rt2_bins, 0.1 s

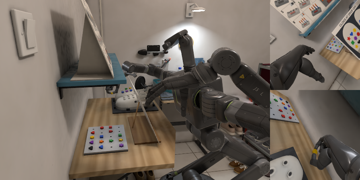R 489 -309 117, 27 -3 -96, 84 50 22, 8, tips 18 29 106, 18 60 108, 7 44 68, -10 42 60, -21 40 54. L 353 363 279, 24 -14 -96, -83 48 -28, 96, tips 15 12 123, 21 -106 124, 4 -106 125, -13 -107 122, -28 -104 102. Base. Camera 569 913 514, -19 -94 -29, -98 20 -1

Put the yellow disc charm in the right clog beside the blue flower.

0 118 112 129 128 136 118 245 128 128 128 128 128 128 128 128 128 127 128 127 128 128 128 128 128 128 128 128 128 0 128 128 128 128 128 128 128 128 128 128 128 128 128 128 128 128 128 128
